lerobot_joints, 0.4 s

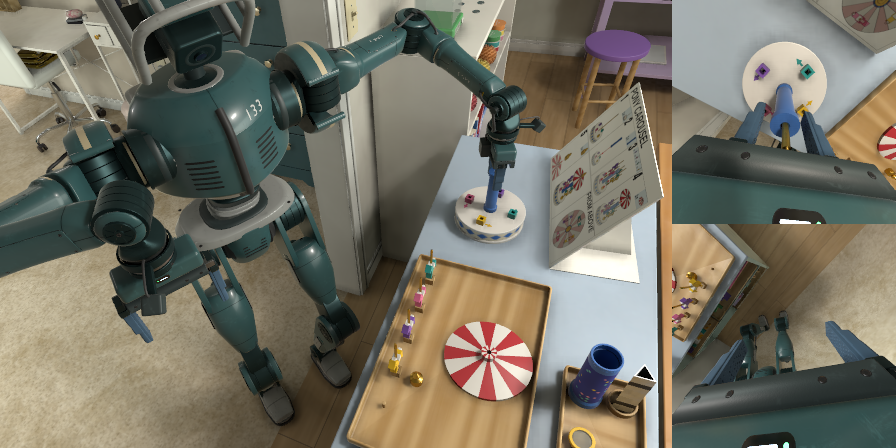R joints 117 53 -93 119 -67 98 -113, 365 -200 373, 0 0 -100, 0 -100 0, 110. L joints 93 107 -108 104 -95 75 -127, 268 564 148, 0 0 -100, 82 -57 0, 51. Torso joints 427. Base. Camera 850 -165 940, -63 30 -72, 53 84 -11
{"right_j1.pos": 116.6, "right_j2.pos": 53.1, "right_j3.pos": -93.2, "right_j4.pos": 118.7, "right_j5.pos": -67.2, "right_j6.pos": 98.1, "right_j7.pos": -113.3, "right_grip.pos": 100, "left_j1.pos": 92.9, "left_j2.pos": 107.1, "left_j3.pos": -107.8, "left_j4.pos": 103.8, "left_j5.pos": -94.5, "left_j6.pos": 75.3, "left_j7.pos": -127.4, "left_grip.pos": 46, "t1.pos": 426.9, "forward.pos": 0.0, "left.pos": 0.0, "turn_left.pos": 0.0}

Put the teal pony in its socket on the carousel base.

{"right_j1.pos": 116.6, "right_j2.pos": 53.2, "right_j3.pos": -93.2, "right_j4.pos": 118.7, "right_j5.pos": -67.2, "right_j6.pos": 98.1, "right_j7.pos": -113.3, "right_grip.pos": 100, "left_j1.pos": 93.2, "left_j2.pos": 107.7, "left_j3.pos": -105.1, "left_j4.pos": 104.5, "left_j5.pos": -94.0, "left_j6.pos": 78.2, "left_j7.pos": -127.5, "left_grip.pos": 47, "t1.pos": 427.1, "forward.pos": -0.3, "left.pos": 0.0, "turn_left.pos": 0.0}
